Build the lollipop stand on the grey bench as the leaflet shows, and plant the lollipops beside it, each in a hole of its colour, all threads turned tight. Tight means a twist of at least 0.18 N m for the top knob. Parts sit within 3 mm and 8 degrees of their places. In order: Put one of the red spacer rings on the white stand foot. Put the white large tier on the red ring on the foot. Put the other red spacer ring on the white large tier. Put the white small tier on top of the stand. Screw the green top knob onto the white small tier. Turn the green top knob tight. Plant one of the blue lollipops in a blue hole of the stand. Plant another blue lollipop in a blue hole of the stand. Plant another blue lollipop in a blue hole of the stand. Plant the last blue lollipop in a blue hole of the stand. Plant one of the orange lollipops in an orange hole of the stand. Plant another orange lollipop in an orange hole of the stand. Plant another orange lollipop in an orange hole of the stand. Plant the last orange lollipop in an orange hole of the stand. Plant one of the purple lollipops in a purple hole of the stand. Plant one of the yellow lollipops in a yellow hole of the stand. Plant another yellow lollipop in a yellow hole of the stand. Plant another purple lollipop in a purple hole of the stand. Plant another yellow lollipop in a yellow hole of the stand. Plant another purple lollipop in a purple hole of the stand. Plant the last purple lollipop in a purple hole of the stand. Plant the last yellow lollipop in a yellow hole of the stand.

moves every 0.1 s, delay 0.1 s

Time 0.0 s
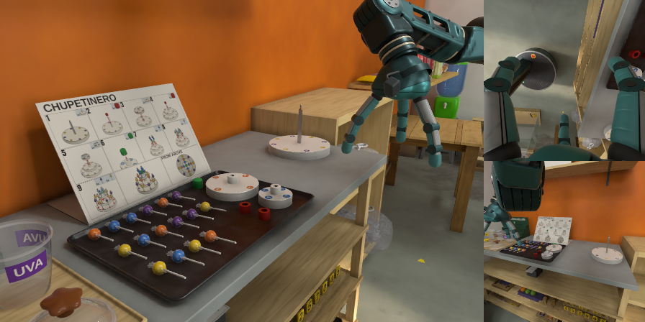C520 R569554414500600500451500587148t500416653i573542653m427542653e624509445

hold
R504505507500506500500t500506500i495497500m505497500
R511512518500517500500t500512500i490494500m510494500
R517517526500524500500t500511500i490494500m510494500
R519516529499525500500t500509500i491495500m509495500
R520515530500525500500t500506500i491495500m509495500
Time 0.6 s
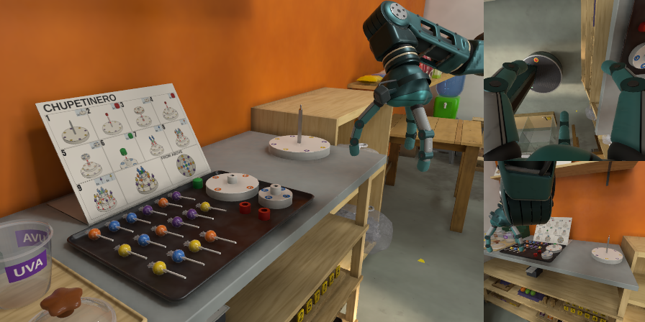C520 R574559422500600500475500597127t500428653i562536653m438536653e631516449

R521515531500525500500t500505500i491495500m509495500
R522515531500524500500t500505500i491495500m509495500
R522514531500525500500t500507500i491495500m509495500
R523513531501525500500t500508500i491495500m509495500
R523513532501525500500t500508500i490494500m510494500
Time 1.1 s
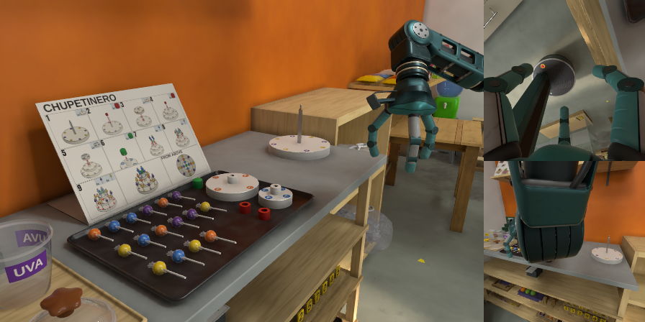C520 R586567439500600499522501598101t500438653i549528653m451528653e651527458

R523512531501524500500t500508500i490494500m510494500
R523512531501524500500t500508500i490494500m510494500
R522512529500523500500t500508500i489494500m511494500
R520510525500521500500t500509500i489494500m511494500
R515508520501516500500t500512500i489494500m511494500
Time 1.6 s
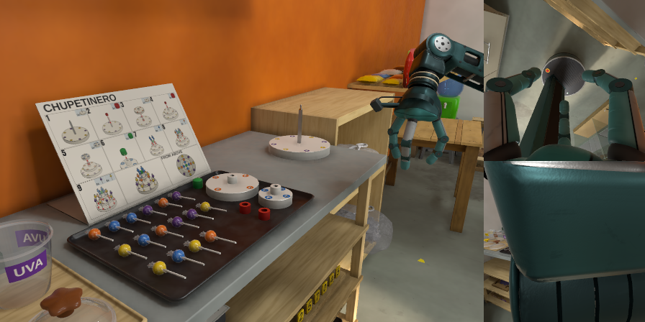C520 R598573456500600499562501578069t500450653i534520653m466520653e671532460

R510505513501510500500t500512500i495497500m505497500
R505503506501505500500t500513500i495497500m505497500
R501501502t500510499i498499499m502499499
Rt500507498i488493496m512493496
Rt500503500i498499500m501499500
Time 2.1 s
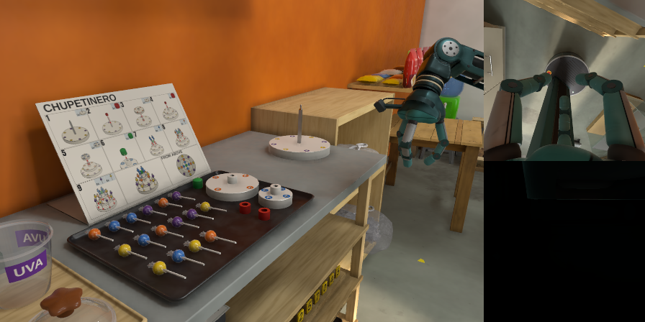C520 R602575460500600500572500569043t500468652i525514652m475514652e678532459

Rt500503499i496498499m504498499
Rt500501501i504502502m496502502 B500500502
Rt500502501i503502501 B500500508
Rt500501501 B500500517
R500500500t500501500 B500500526
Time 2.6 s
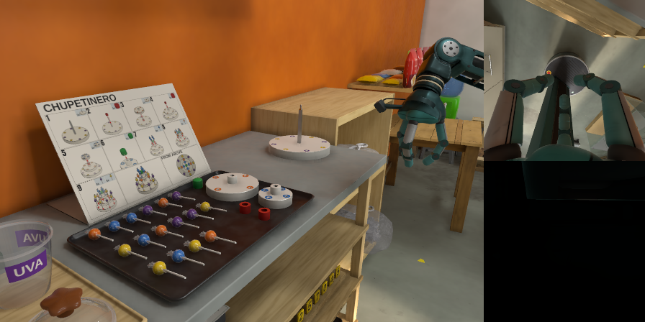C520 R602575460500600500572500570037t500471652i523513652m477513652e677532459

B500500535
R500500499 B500500542
B500500549
B500500555
B500500562
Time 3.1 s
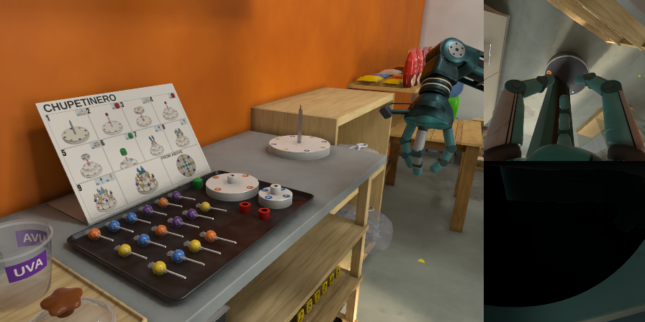C520 R600575445500600500560500580038t500472653i524514653m476514653e675532457

B500500567
B500500572
B500500576
B500500579
B500500581
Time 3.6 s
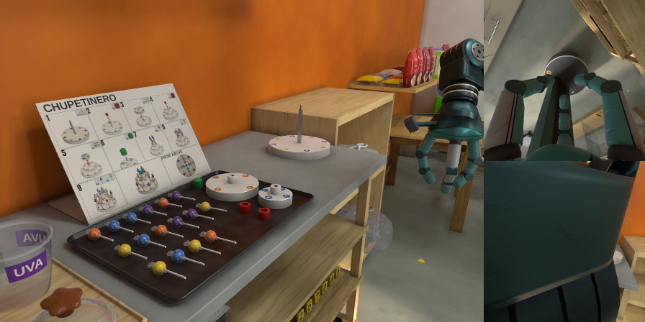C520 R602575421500600500536500593038t500472653i524514653m476514653e671532453

B500500582
B500500583
B500500583
B500500582
B500500580
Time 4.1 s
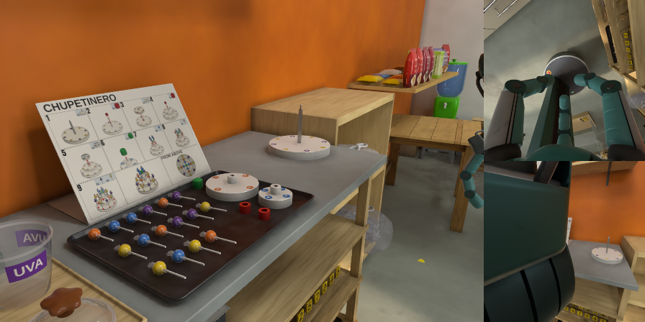C520 R612575395500600500506500600038t500472653i524514653m476514653e669532446

B500500576
B500500572
B500500567
B500500562
B500500557
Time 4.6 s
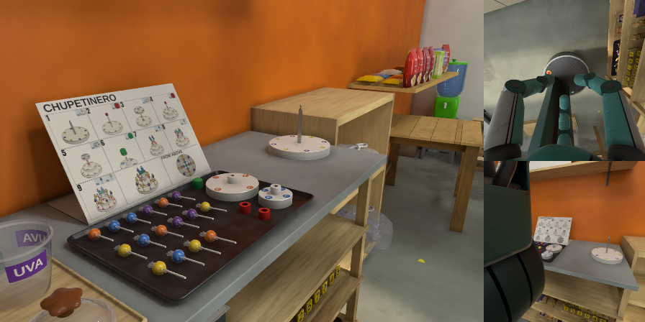C520 R628575375500600500479500598038t500472653i524514653m476514653e668532440

B500500549
B500500542
B500500534
B500500527
B500500518
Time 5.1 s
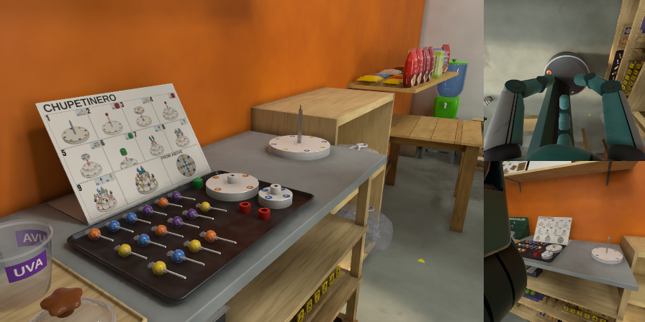C520 R640575366500600500463500593038t500472653i524514653m476514653e669532436

B500500509
R499500501 B503500503
B511500500
B523500499
B535500499
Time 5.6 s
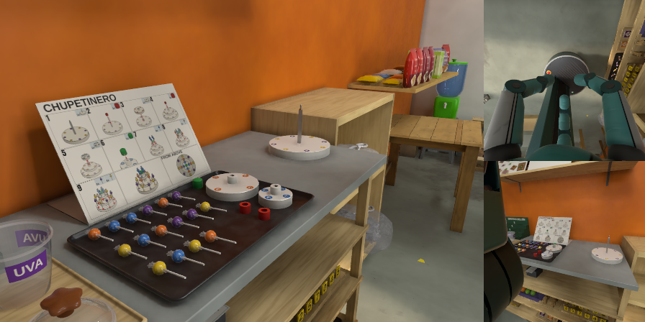C520 R639575364499600500461500592038t500472653i524514653m476514653e667532435

B546500500
R496501499 B554500500
B560500500
B564500500
B565500500
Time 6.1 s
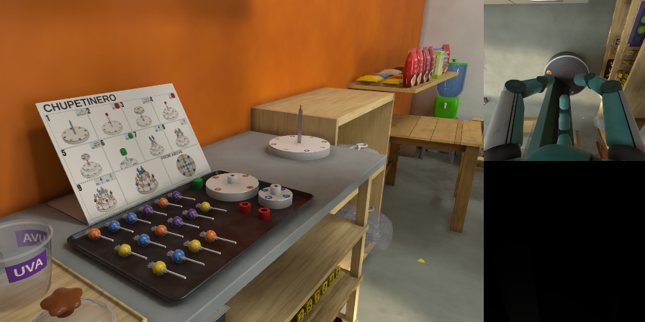C520 R611575360500600500461500592038t500472653i524514653m476514653e642532431

B564500500
B561500500
B555500500
B547500500
R502499500500501500500 B537500500
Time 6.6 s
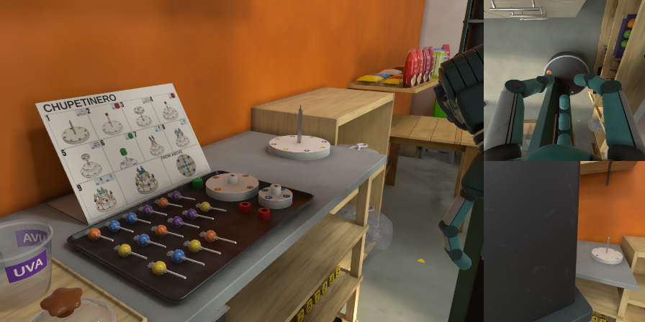C520 R578575355500600500461500592038t500472653i524514653m476514653e609532426

B525500500
B512500500
R504499501 B503500498
B500500492
B499500483
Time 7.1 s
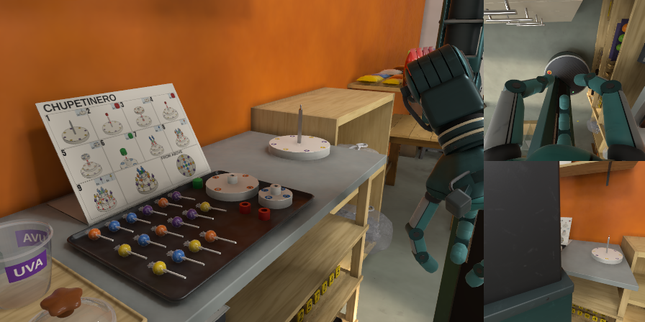C520 R569575354500600500462500593038t500472653i524514653m476514653e598532424

B499500473
R497501500 B500500464
B501500457
B500500450
B500500443
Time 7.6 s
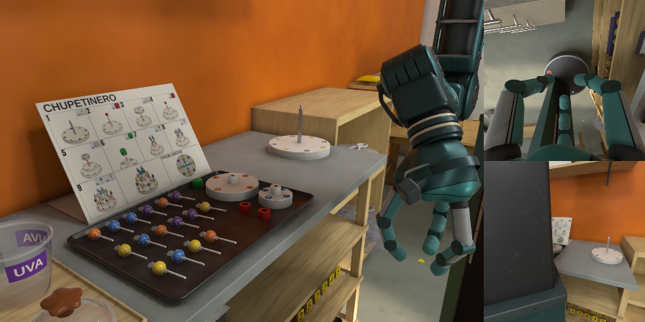C520 R560575361500600500474500596038t500472653i524514653m476514653e597532427

R501499501 B500500436
B500500431
B500500427
B500500424
B500500420
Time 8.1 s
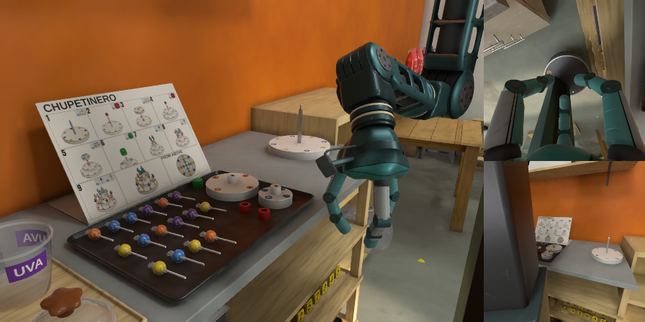C520 R545575378500600500499500600038t500472653i524514653m476514653e597532432

B500500418
B500500417
B500500417
B500500419
B500500420
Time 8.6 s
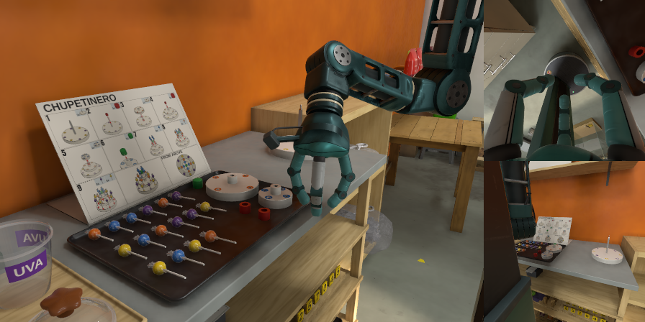C520 R533575403500600500529500596038t500472653i524514653m476514653e599532439

B500500423
B500500427
B500500432
B500500437
B500500443
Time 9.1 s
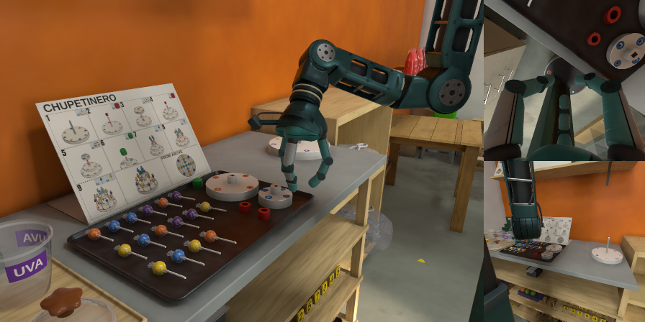C520 R528575428500600500554500584038t500472653i524514653m476514653e602532444

B500500451
B500500458
B500500466
B500500474
R500500499 B500500483
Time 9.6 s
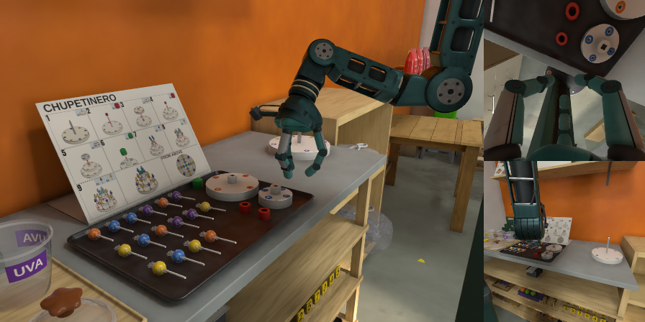C520 R529575443500600500567500574038t500472653i524514653m476514653e605532447

B500500492
hold
hold
R481505500500501500500 B500500500
R462510501500502500500
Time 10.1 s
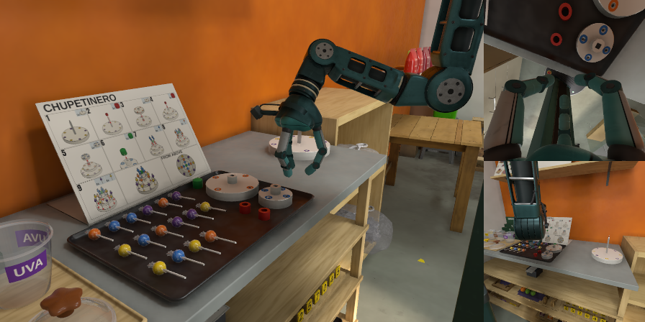C520 R529576445500600500569500572038t500472653i524514653m476514653e605532448

R457514501500503500500
R464516501
R480514500
R494510500
R501506500500501501500
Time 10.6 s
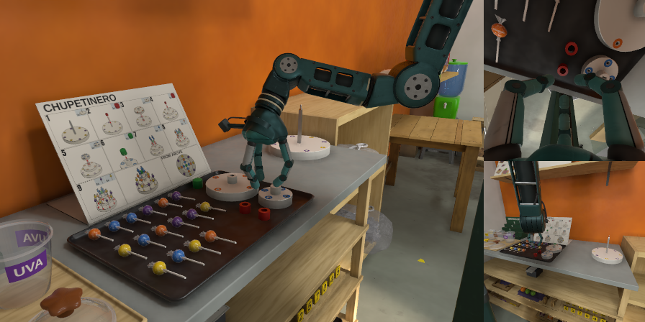C520 R512583445501600500571500570038t500472653i524514653m476514653e590530450

R502504500
hold
R499502500
hold
R500500500
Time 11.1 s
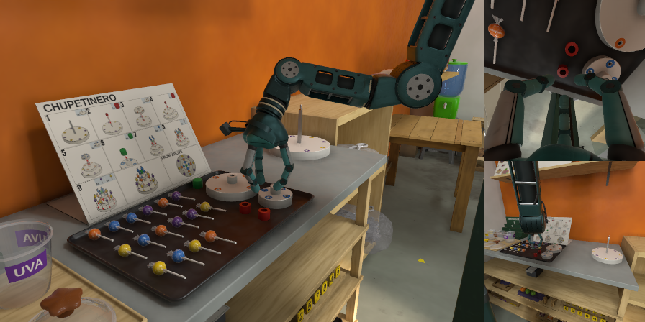C520 R512585445500600500572500570038t500472653i524514653m476514653e590530450

hold
hold
R500511498
R499522497
R499526497
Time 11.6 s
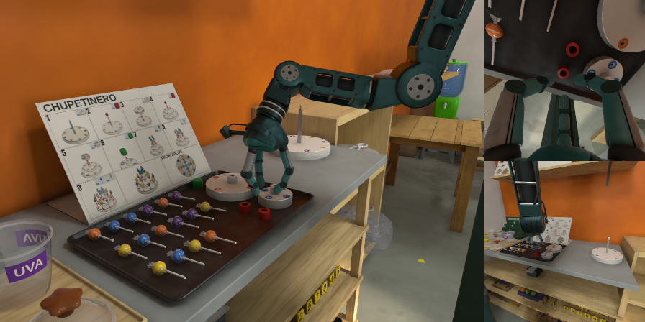C520 R512588445500600500572500570038t500472653i524514653m476514653e590530449

R499523499
R500521499
R500518500
R500513500
R500508500
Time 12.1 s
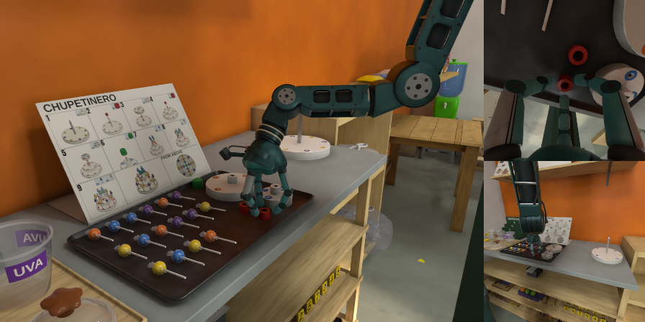C520 R512599444500600500572500570038t500472653i524514653m476514653e589530449

R500504500
hold
hold
Rt500503500i497498500m503498500
Rt500509500i493496500m508495500
Rt500512500i489494500m511494500
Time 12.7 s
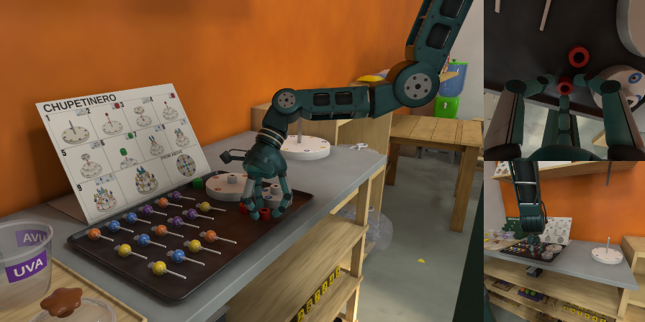C520 R512601444500600500572500570037t500473653i524514653m477513653e589530449

Rt500502499i497498499m504498498
Rt500505498i492496497m508496496
Rt500506497i491495495m509495495
hold
hold
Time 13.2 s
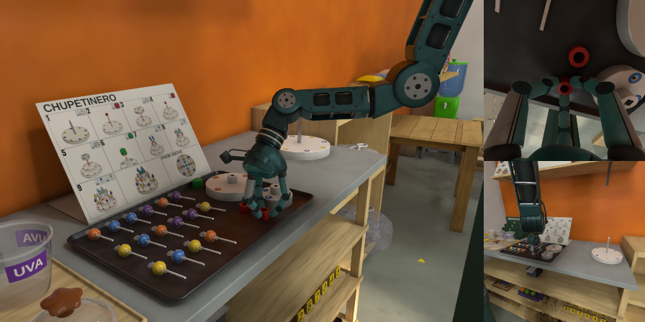C520 R512601444500600500572500570021t500481652i517510652m484510652e589530449

R501482503500502500500
R502466508500505499500
R505464524499512499500
R508471540499518499500
R511476550499520498500
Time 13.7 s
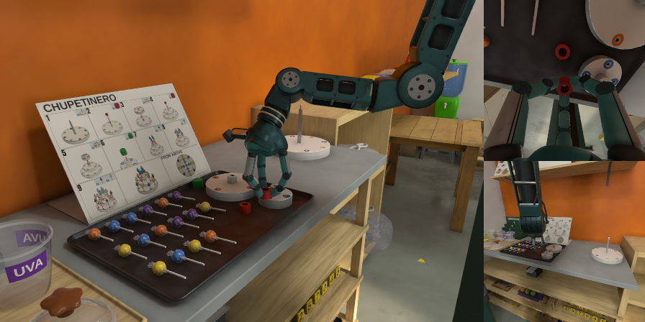C520 R513590449500600499578500563021t500481652i517510652m483510652e591531450

R512480552500519498500
R513483553500518498500
R514485553500517498500
R514485553501516499500
R515485553501516499500
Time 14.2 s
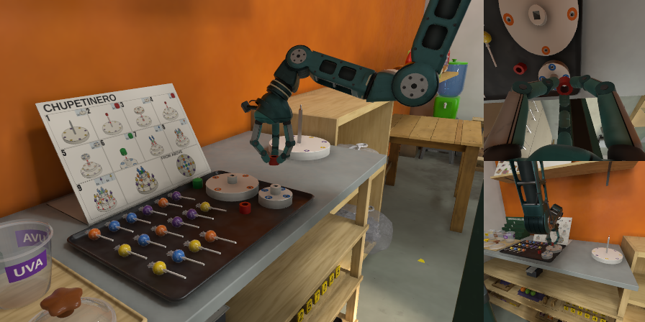C520 R520578479502600497596499530021t500481652i517510652m483510652e593531455

R515485552501516499500
R516485552501516499500
R516485553502516499500
R516485552501516499500
R515485551501516499500
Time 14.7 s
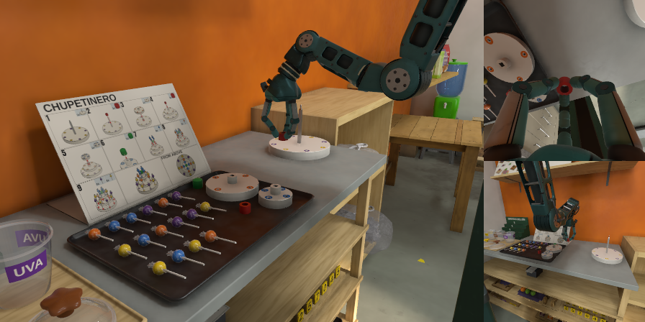C520 R528571505502600497600498503021t500481652i517510652m483510652e591529463

R516485552501516499500
R516484552502516499500
R516484552502516500500
R516484552502516500500
R516485551501516500500
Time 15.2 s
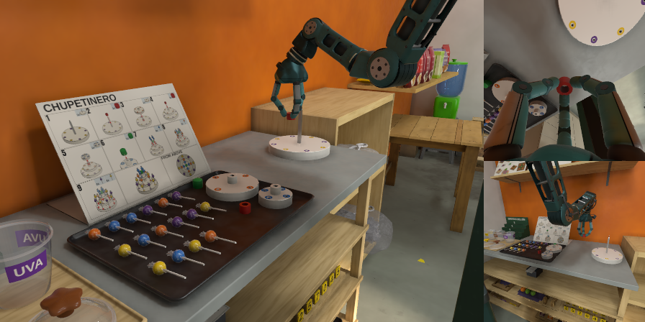C520 R537562536502600498595498470021t500481652i517510652m483510652e588524477

R516485551501517500500
R517485552502517500500
R518487552502518501500
R518491550502520501500
R516499543501519501500
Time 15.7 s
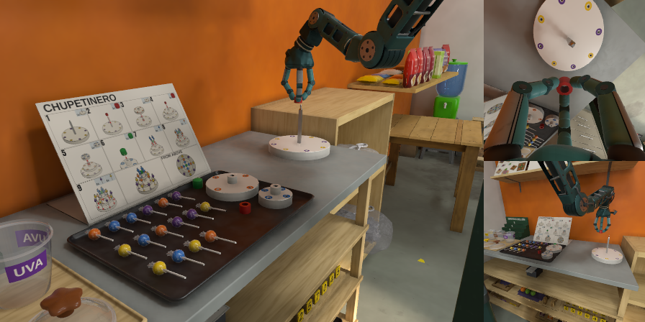C520 R547555564501600499580499440021t500481652i517510652m483510652e587515494

R513506533501517500500
R507508518501511500500
R501507505m507494497
R499505499
hold
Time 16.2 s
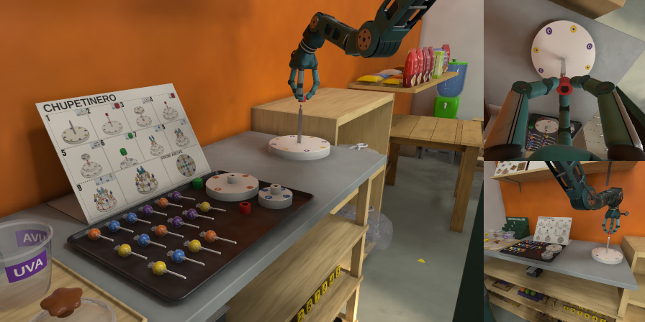C520 R551557576500600499566499425021t500481652i517510652m483510652e587509502

Rm507494496
Rm507494496
Rm507494496
Rm507494497
Rm507494497
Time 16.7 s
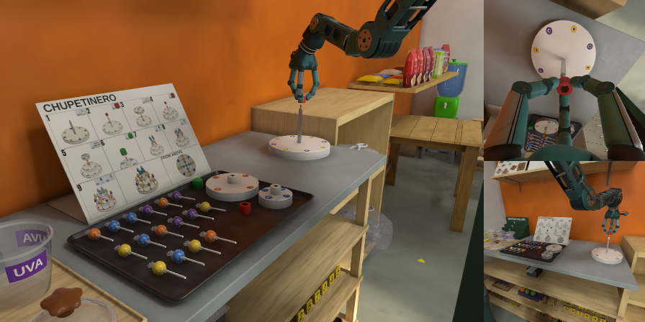C520 R551558575500600500567500425021t500481652i517510652m484510652e587509502

R499502501m507494497
R498504502m507494496
R498504502m507494496
R499505501m507494496
R500506500m507494496
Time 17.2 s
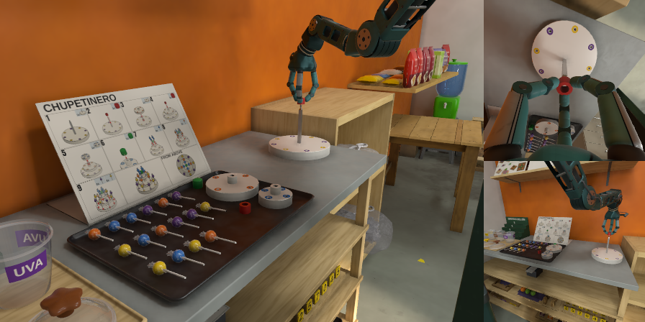C520 R550559576500600500567500425021t500481652i517510652m484510652e587509502

R501506499m507494496
R501505500m507494496
R500505500m507494497
R500506500m507494497
R500507500m507494497
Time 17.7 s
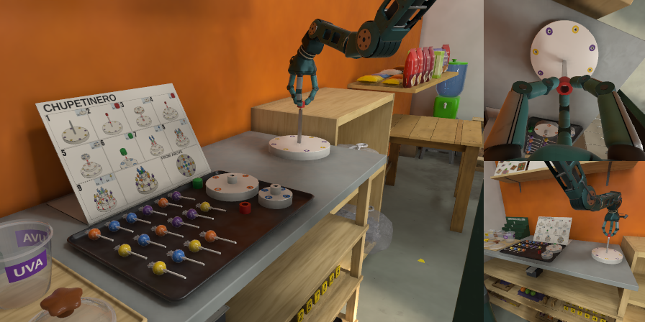C520 R550562576500600500567500425021t500481652i517510652m483510653e587509502

R500506500m507494496
R500505500m507494496
Rm507494496
Rm507494496
Rm507494496
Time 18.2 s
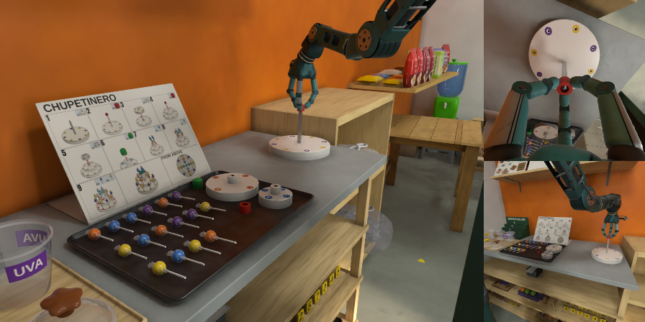C520 R550565576500600500567500425021t500481652i517510652m484510652e587509502

Rm507494496
R500501500m507494496
R500511500m507494496
R500523500m507494497
R500530500m507494497
R500532500m507494497
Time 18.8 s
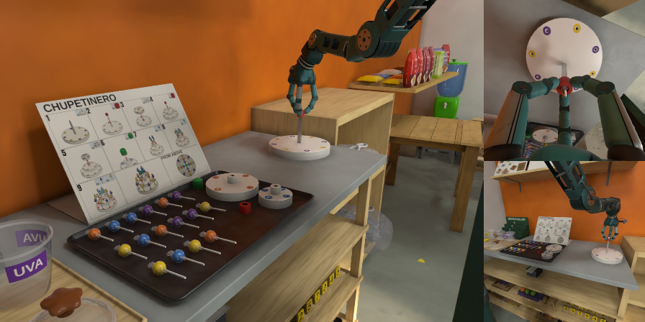C520 R550571576500600500567500425021t500481652i517510652m483510653e587509502

R500531500m507493496
R500528500m507493496
R500521500m507493496
R500514500t500505498i494496497m506494497
R500507500t500502499i497498499m503498499
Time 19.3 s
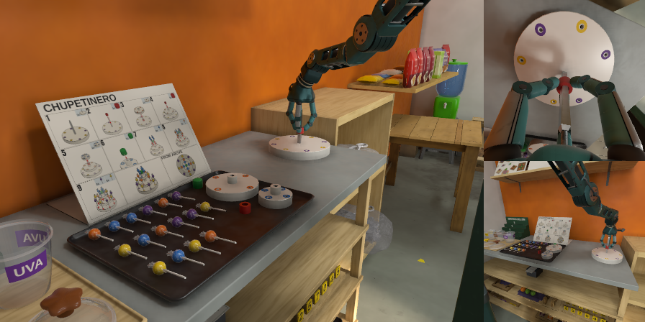C520 R550586576500600500567499425021t500481652i517510652m484510653e585505505

R500503500t500499500i501500500m499500500
hold
Rt500498500i502501500m499501500
Rt500498500i502501500m498501500
Rt500496500i504502500m496503500
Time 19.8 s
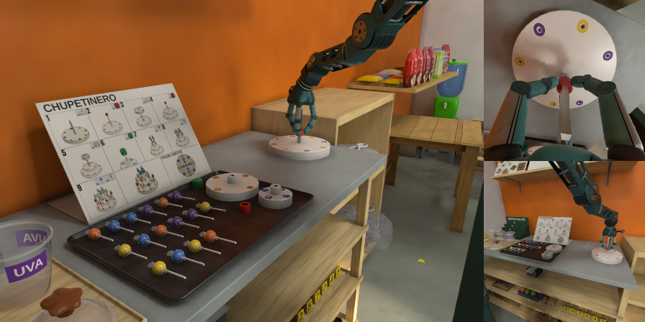C520 R550587576500600500567500425025t500479652i519511652m482511653e585504506

Rt500494500i505503500m494503500
hold
hold
Rt500498500
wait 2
R498486497500499500500m500500499
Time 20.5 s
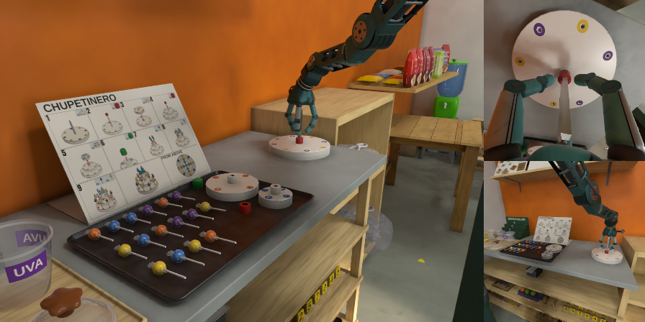C520 R550587576500600500567500425039t500472652i524514652m476514653e585504506

R496472491500498500500
R493474475498495499500
R488484458497491498500
R483492449496488498500
R481495448496487498500
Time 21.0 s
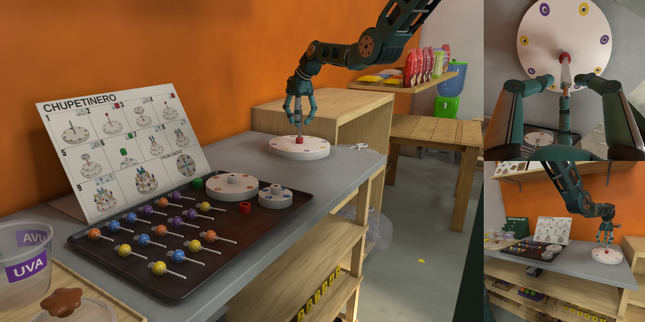C520 R547577566501600498572498431039t500472652i524514652m476514652e587514495

R477497450496485498500
R474498452496483499500
R471500454496481500500
R469501456497480500500
R467501457498479500500
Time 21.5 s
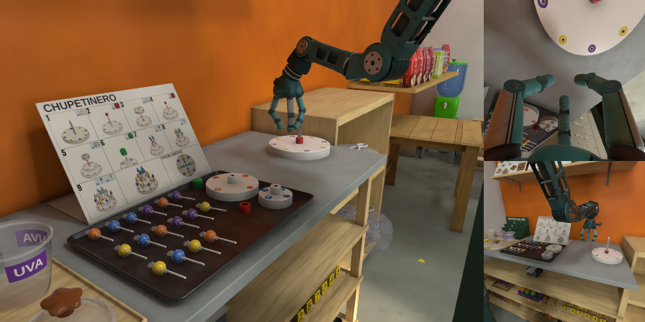C520 R535576540505600494589493455039t500472652i524514652m476514652e585522481

R465499458498478501500
R465498458499477502500
R466496458500477502500
R467495457500477503500
R467494458500477503500
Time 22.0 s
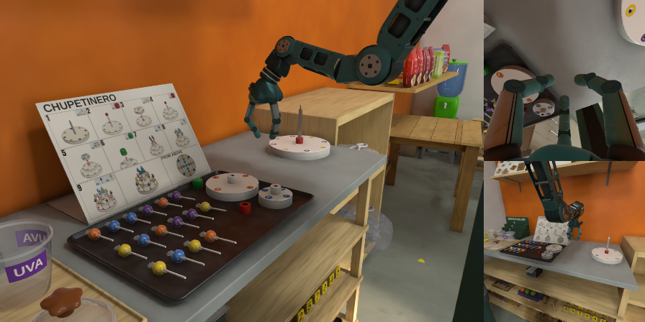C520 R516575516506600495600494495039t500472652i524514652m476514652e579522474

R468495457500476503500
R468497457501475503500
R468502456501473503500
R469507458501472503500
R479512470501478503500
